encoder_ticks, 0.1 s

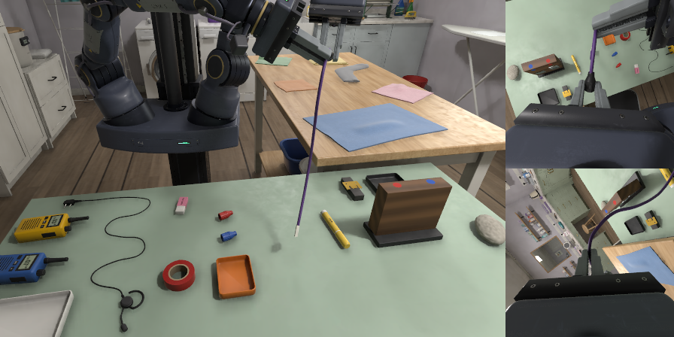R joints -45 63 14 42 16 40 68, 470 405 1194, 9 88 -46, -46 -38 -80, 5. L joints 49 -9 10 91 12 70 -59, 373 441 1175, 47 -15 -87, -26 -96 3, 18. Torso joints 518. Camera 1080 267 1326, -85 1 -53, 1 100 0
1534,2769,2207,2523,2228,2507,2823,5,2601,1945,2162,3084,2185,2846,1373,18,518

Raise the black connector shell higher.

1517,2753,2200,2543,2226,2497,2841,0,2591,1964,2203,3022,2104,2915,1446,0,518
